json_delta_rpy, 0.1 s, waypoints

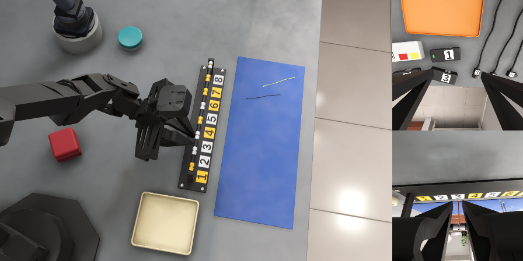R 292 -218 838, 73 -1 -68, 0 100 0, 13. L 395 471 999, -2 3 -100, 1 100 3, 66. Camera 333 -495 1547, -4 38 -92, 99 17 2

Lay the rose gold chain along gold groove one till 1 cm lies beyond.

{"right": {"position": {"x": 1.5, "y": 0.8, "z": -0.7}, "rotation": {"roll": 0.1, "pitch": 0.1, "yaw": 0.2}, "grip": 0.18}, "left": {"position": {"x": 0.2, "y": 0.1, "z": 0.2}, "rotation": {"roll": 0.1, "pitch": 0.0, "yaw": 0.0}}}
